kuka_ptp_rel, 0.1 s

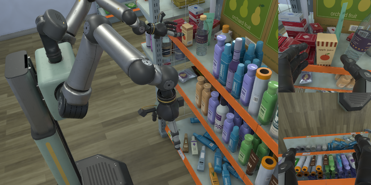R joints 153 -3 103 98 69 61 82, 371 -530 492, 0 0 -100, 0 100 0, 126, tips 0 -75 145, 23 74 147, 0 74 147, -23 74 147. L joints 134 27 -124 110 -54 -36 -100, 717 134 464, 94 2 -35, 3 -100 1, 73, tips 0 45 145, 23 -46 147, 0 -46 147, -23 -46 147. Torso joints 660. Camera 133 -1132 1240, 18 73 -66, 94 -33 -10

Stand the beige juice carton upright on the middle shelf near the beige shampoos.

L: PTP_REL {A1 -1.24, A2 -0.75, A3 -0.35, A4 -2.30, A5 1.38, A6 0.03, A7 -1.58}
L: GRIP(75.8)
